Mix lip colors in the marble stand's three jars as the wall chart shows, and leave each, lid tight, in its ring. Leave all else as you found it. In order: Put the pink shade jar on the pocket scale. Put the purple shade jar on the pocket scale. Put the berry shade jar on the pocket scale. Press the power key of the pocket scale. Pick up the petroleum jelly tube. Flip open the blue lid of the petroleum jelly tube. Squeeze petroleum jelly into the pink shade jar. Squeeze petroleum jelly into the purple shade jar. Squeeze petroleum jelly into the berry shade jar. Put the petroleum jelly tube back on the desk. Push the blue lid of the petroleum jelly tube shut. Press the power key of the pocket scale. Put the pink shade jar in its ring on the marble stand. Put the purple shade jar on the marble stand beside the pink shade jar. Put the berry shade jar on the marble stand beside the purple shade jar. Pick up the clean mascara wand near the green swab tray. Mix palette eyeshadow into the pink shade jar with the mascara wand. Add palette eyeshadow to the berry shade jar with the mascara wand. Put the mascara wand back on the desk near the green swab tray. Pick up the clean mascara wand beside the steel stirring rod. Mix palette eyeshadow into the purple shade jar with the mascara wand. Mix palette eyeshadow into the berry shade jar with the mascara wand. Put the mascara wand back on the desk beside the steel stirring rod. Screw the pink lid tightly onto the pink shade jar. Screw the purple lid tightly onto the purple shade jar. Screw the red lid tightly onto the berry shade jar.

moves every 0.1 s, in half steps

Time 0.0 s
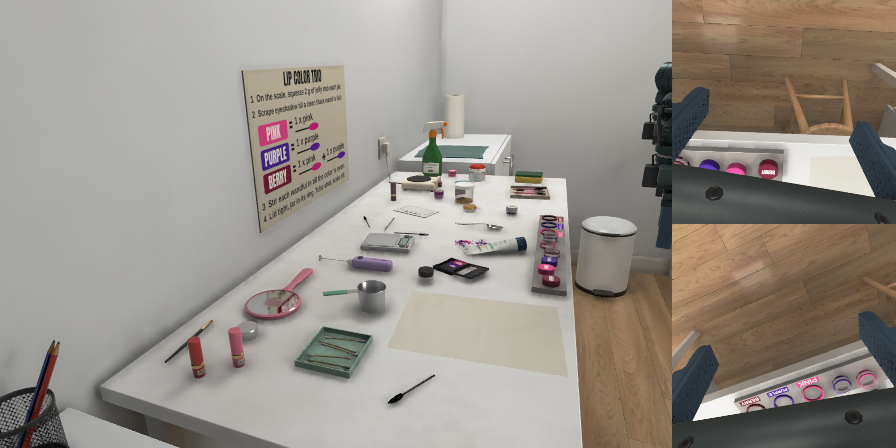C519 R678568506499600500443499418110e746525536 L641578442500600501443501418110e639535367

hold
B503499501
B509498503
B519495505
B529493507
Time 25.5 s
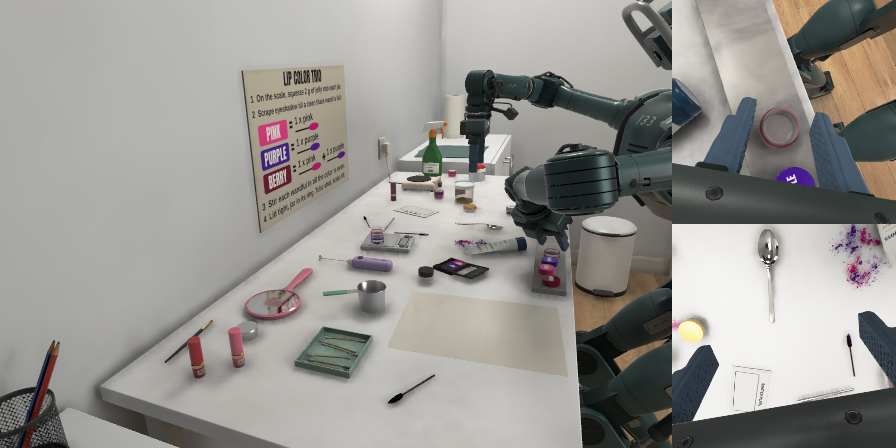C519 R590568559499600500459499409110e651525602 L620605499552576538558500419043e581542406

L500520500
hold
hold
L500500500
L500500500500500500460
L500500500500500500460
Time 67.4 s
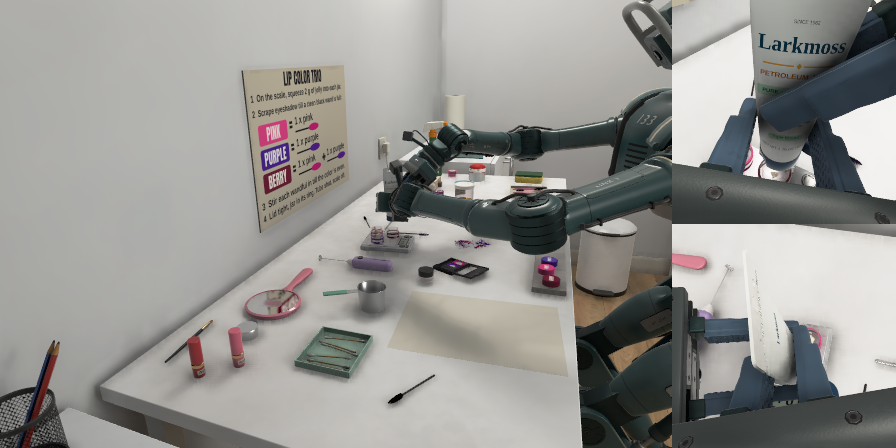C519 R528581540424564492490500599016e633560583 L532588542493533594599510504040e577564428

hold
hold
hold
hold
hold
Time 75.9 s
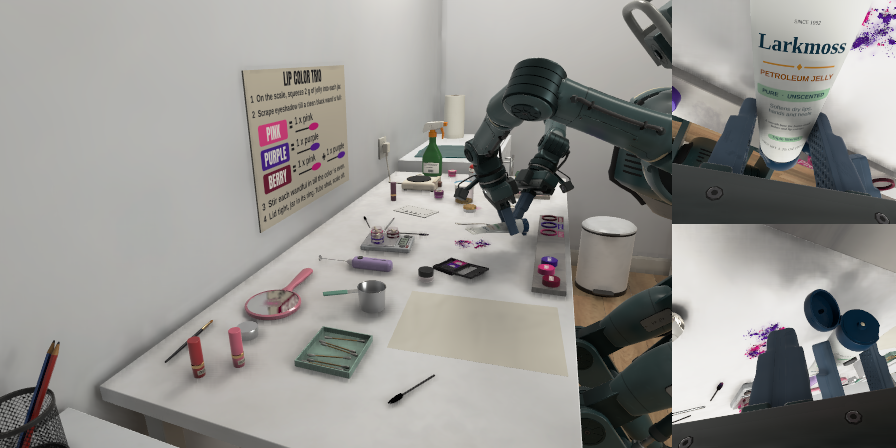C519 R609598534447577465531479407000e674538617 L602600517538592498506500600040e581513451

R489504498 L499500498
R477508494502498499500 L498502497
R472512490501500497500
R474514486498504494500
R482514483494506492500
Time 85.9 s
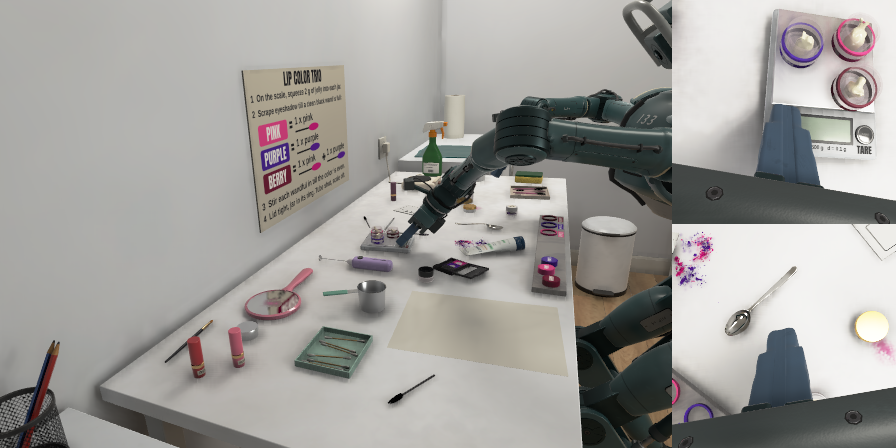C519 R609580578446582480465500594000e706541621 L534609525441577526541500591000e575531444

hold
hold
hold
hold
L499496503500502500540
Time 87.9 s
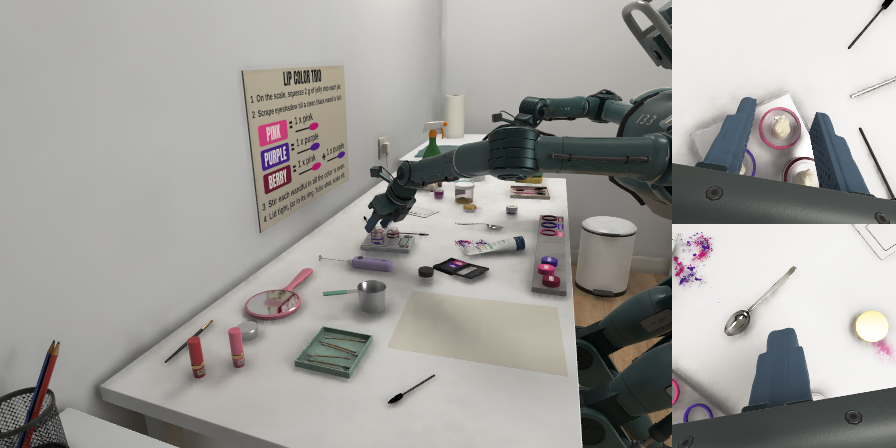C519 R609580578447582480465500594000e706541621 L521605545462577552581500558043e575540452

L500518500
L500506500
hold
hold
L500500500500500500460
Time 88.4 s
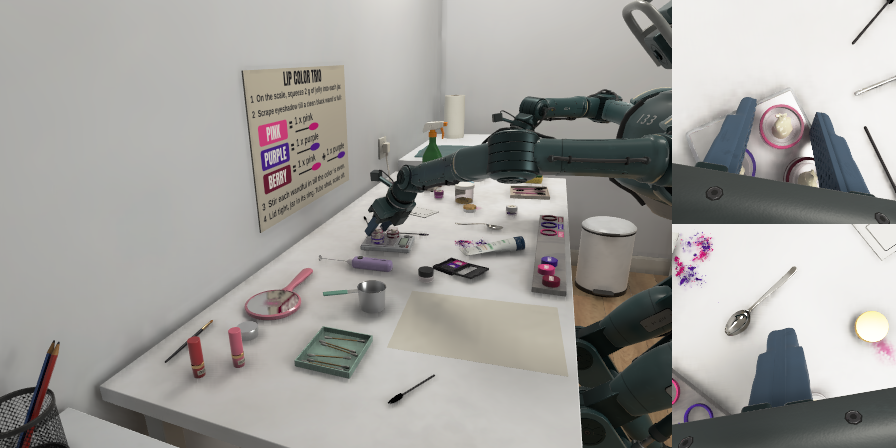C519 R609580578447582480465500594000e706541621 L521607545462577552581500558043e575541453

L500500500500500500460
L500500500500500500460
L500500500500500500465
hold
hold
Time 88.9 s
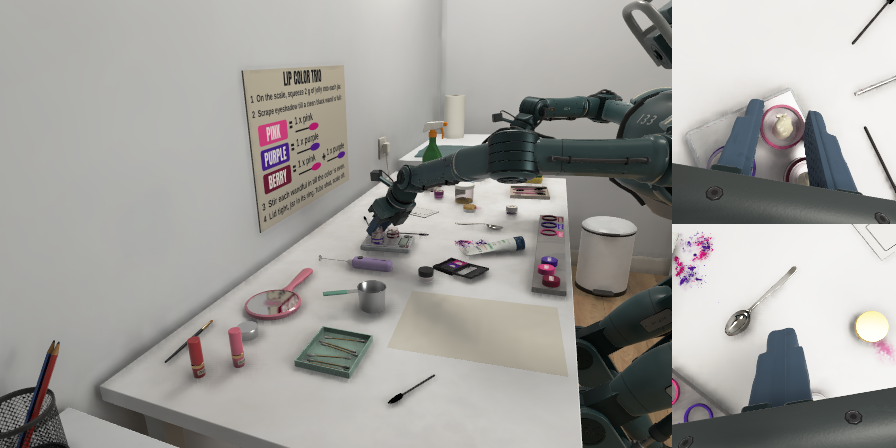C519 R609580578447582480465500594000e706541621 L521607545462577552581500558032e575541453

hold
hold
L502480499
L507460500500504500500
L537448497500516500500e498462472
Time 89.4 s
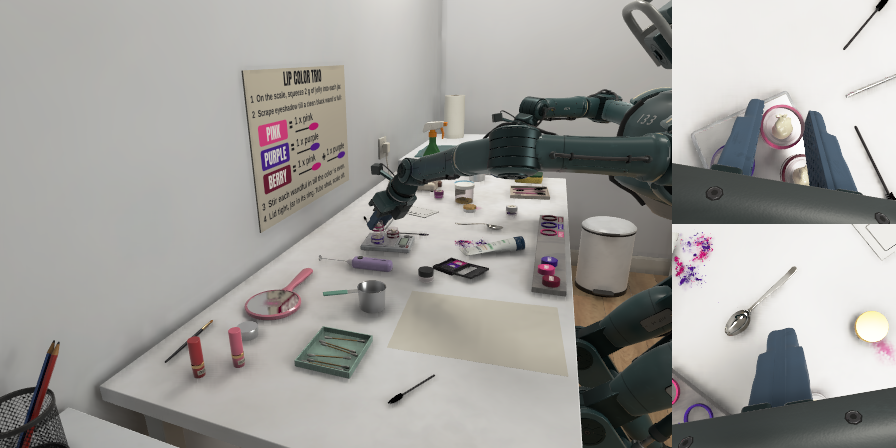C519 R609580578446582480465500594000e706541621 L522601545463576553583500556032e575539451

L575450493499530498500
L602456490499542498500
L616468490499550498500
L622478488500552500500
L625482486500552500500
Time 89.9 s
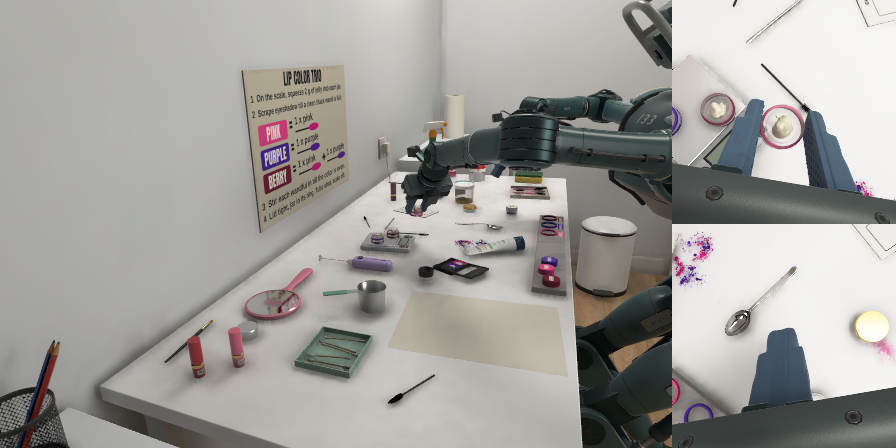C519 R609580578447582480465500594000e706541621 L551592542487577563598501519032e575533437

L625488486499552498500
L625494486499554498500
L626500483499554498500e501512476
L626502483501554497500e500512486
L626504483501554497500
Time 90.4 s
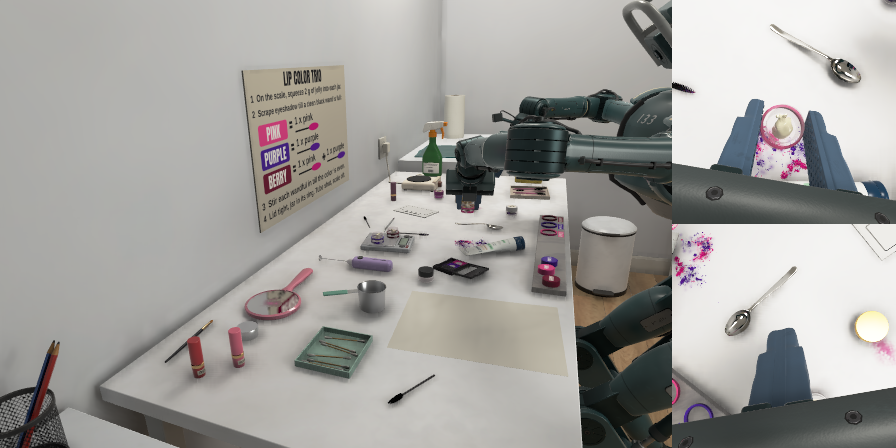C519 R609580578447582480465500594000e706541621 L584591537519577561596500471032e575535429

L626510483500552500500
L625514482500552500500
L624520480499552498500
L617526480499552498500e496518529
L612530481500548500500
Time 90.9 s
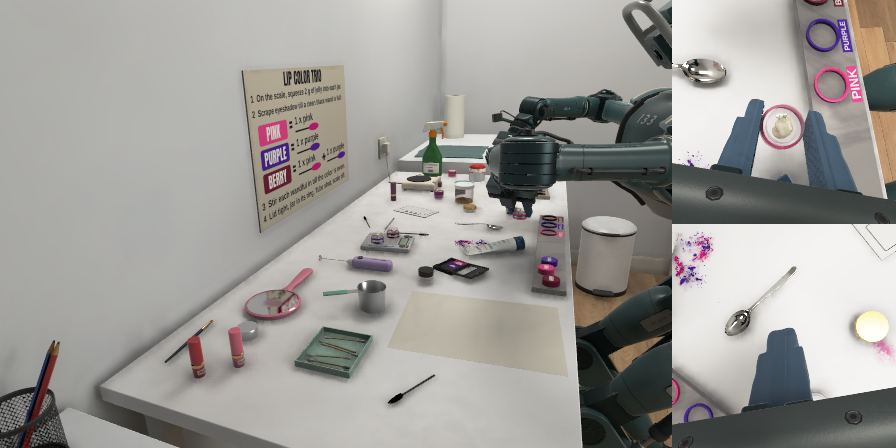C519 R609580578447582480465500594000e706541621 L617596532545577545571500429032e574540434

L590524483500538500500
L562518488499526498500
L530510494499514498500
hold
hold
hold
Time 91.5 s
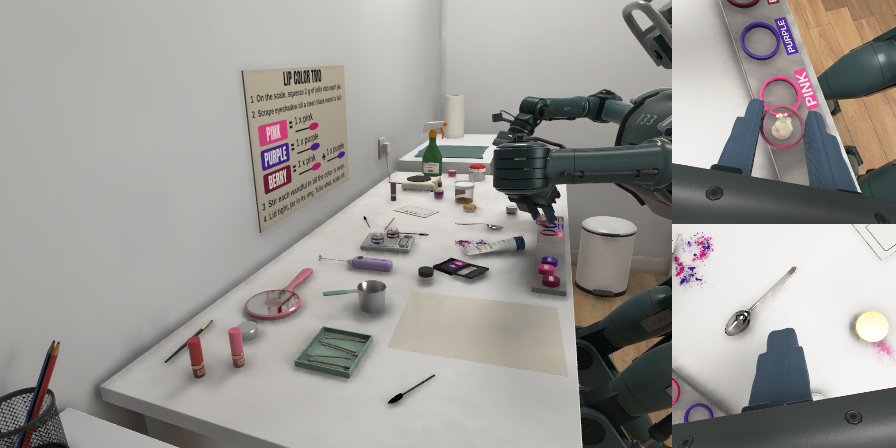C519 R609580578446582480465500594000e706541621 L628599530552577537558500419032e574543440

hold
L525508519
L546518537
L537528531501500502500
L515530512
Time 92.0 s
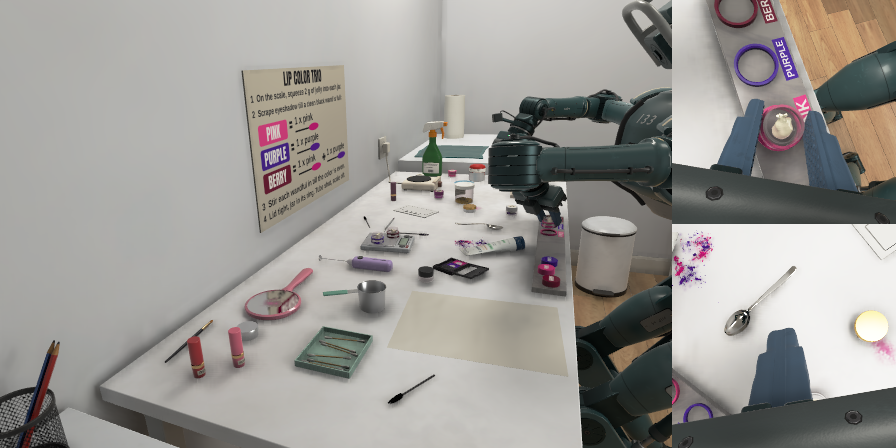C519 R609580578447582480465500594000e706541621 L635603535552577537558500419032e574544448

L504520502
hold
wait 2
L499500498
L499502498
L500506500
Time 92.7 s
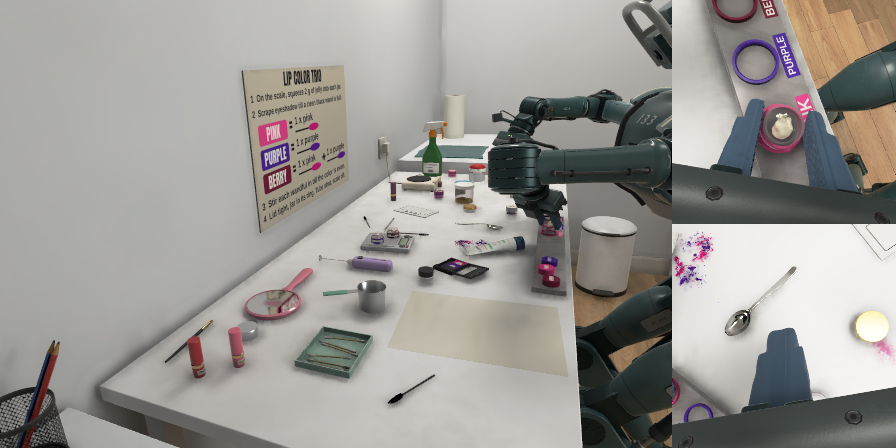C519 R609580578447582480465500594000e706541621 L635605535552577538558501419032e574546448

L500508500
L500508500
L500508500
L500510500499500498500
L498510501
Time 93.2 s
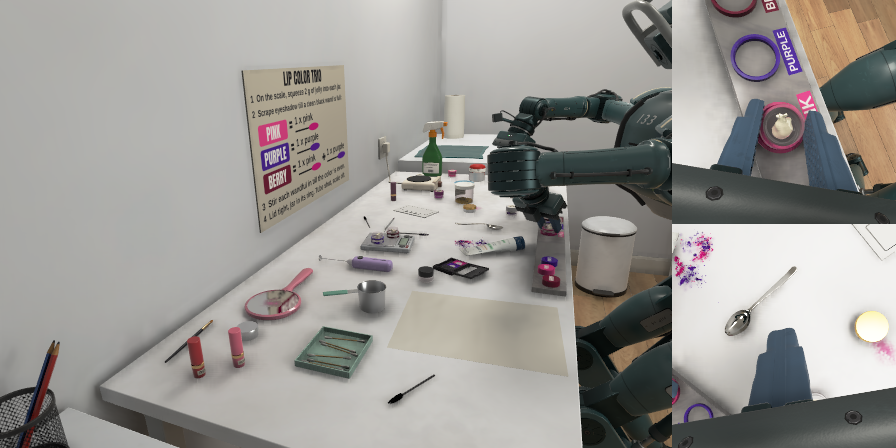C519 R609580578446582480465500594000e706541621 L635607535552577538558500419032e574547449

L499508498
L500500500
hold
hold
hold
hold
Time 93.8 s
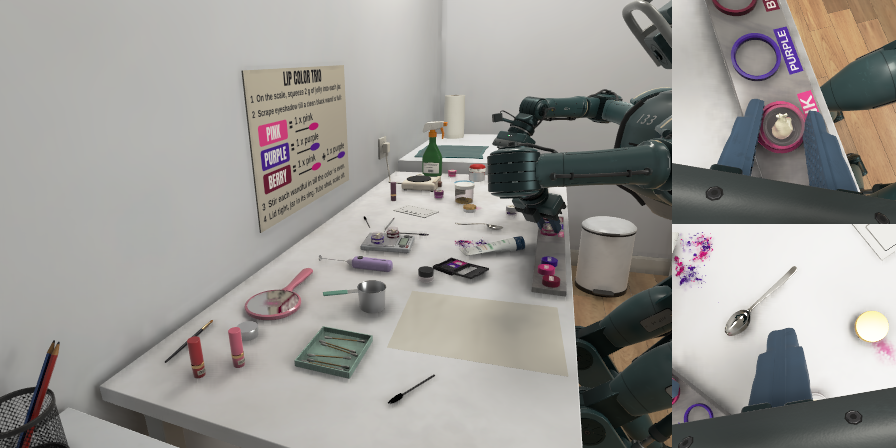C519 R609580578447582480465500594000e706541621 L635607535552576537558500419032e574548449

L500500500500500500511
hold
hold
hold
hold
hold
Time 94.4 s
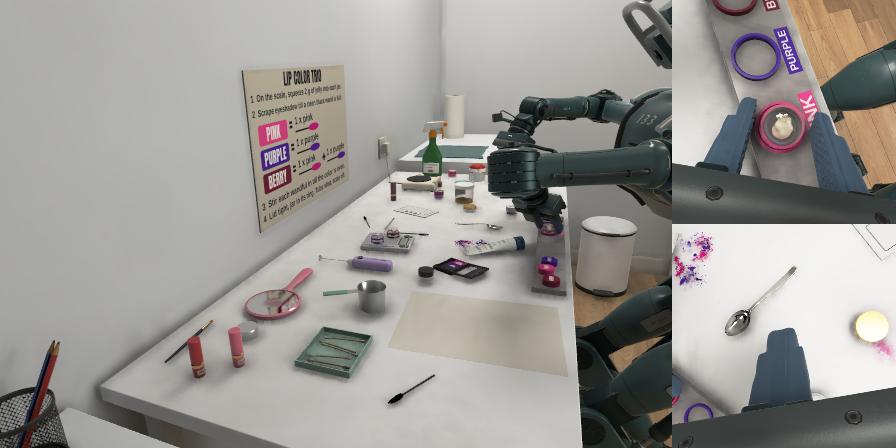C519 R609580578446582480465500594000e706541621 L635607535552577537558500419043e574548449

L500480500500500500503
L493462500500496500500
L454462499500482500500
L413470500500466500500
L386482499500454500500
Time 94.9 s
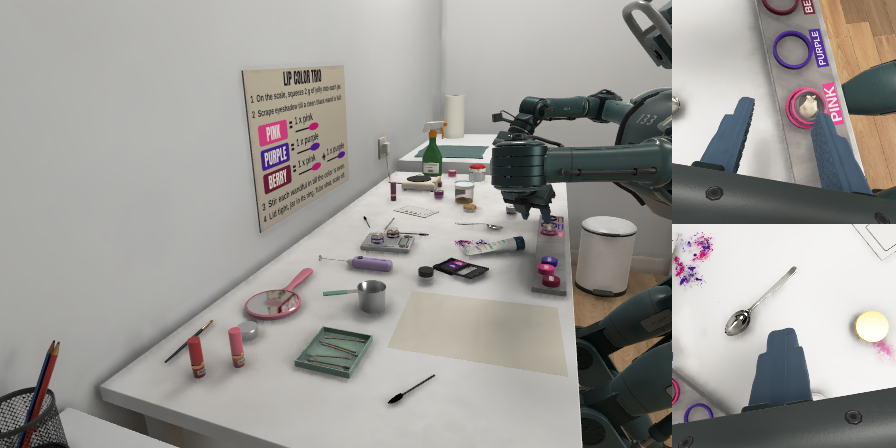C519 R609580578446582480465500594000e706541621 L622599535545577546571500430046e574543442

L377492500500450500500
L375498499500450500500e503480447
L375496497500450500500
L372494496501450502500
L374496495501450502500
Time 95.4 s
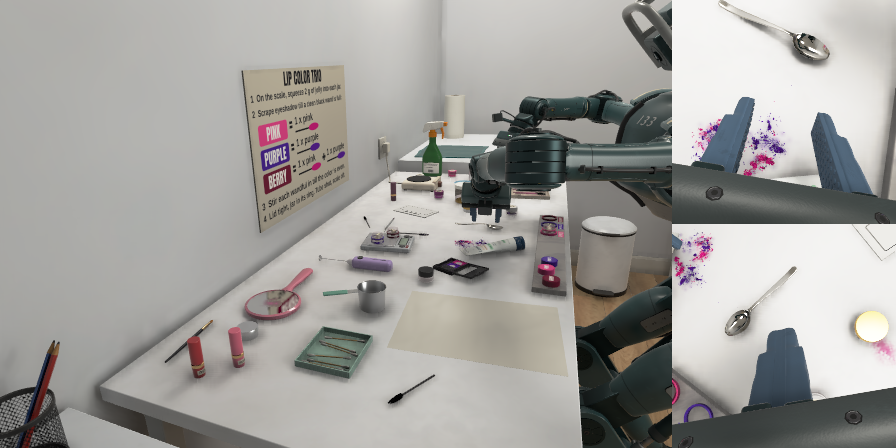C519 R609580578446582480465500594000e706542621 L588598535519576562595500470046e575539428

L374498495500450500500
L377496495500450500500
L376496494500450500500
L375496492501450502500e500484507
L375496492499450503500e499478517
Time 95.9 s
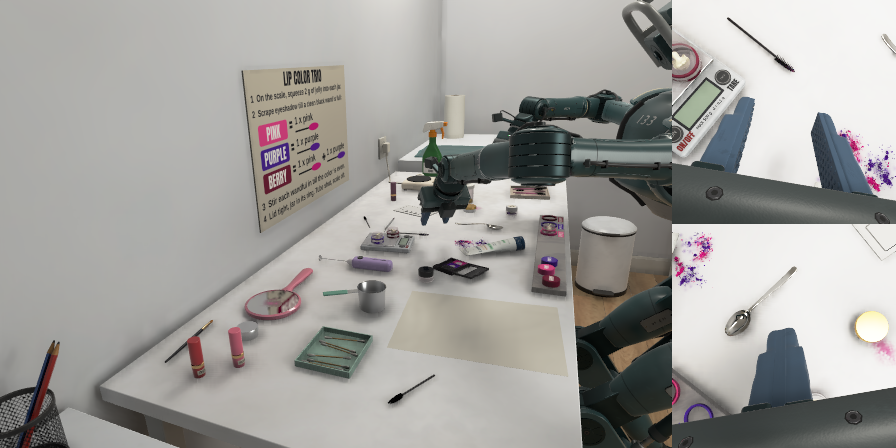C519 R609580578447582480465500594000e706541621 L554598533489576564599500517046e575536426

L375496492498450501500
L374498490500448500500
L381496490501452502500
L406496493501462502500
L433498494498472501500
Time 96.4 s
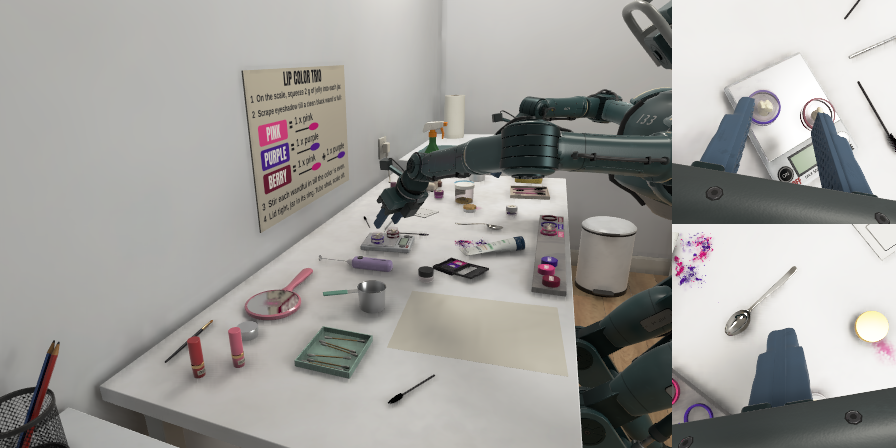C519 R609580578447582480465500594000e706541621 L524597531465576554583500555046e574535434

L466500496498486501500
hold
hold
L501500502500500500500
L499504503500500500497
L493524512
